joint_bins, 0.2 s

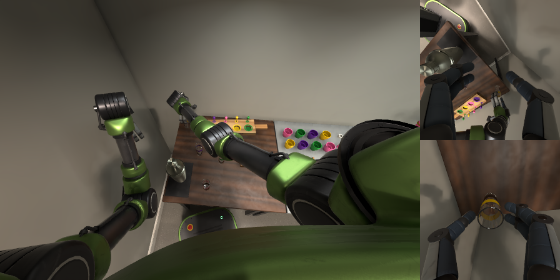R joints -20 46 37 -31 -54 -128, 740 -28 95, 0 0 -100, -94 35 0, 51, tips 0 -35 146, 12 33 147, -12 33 147. L joints -8 19 125 -22 -107 -160, 536 200 322, 0 0 -100, 90 43 0, 56, tips 0 37 146, 12 -35 146, -12 -35 146. Torso joints 716. Base. Head -15 60. Camera 100 -17 884, 48 -13 -87, -27 -96 0

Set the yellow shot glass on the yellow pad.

128 129 127 128 128 128 99 128 130 128 128 126 128 128 126 128 128 128 128 128 128 128 113 128 128 128 128 128 128 128 128 128 128 128 128 128 128 128
